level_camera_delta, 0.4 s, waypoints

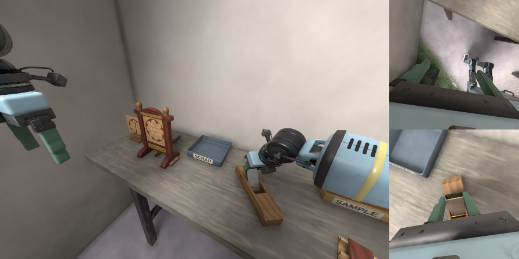R 231 371 395, -4 86 52, 100 -1 10, 42. L -322 165 229, 0 100 0, 93 0 -37, 110. Base. Camera 462, 0 45 89, 100 0 0

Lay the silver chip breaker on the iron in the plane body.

R502511490500500500490 L500500500 B500500500
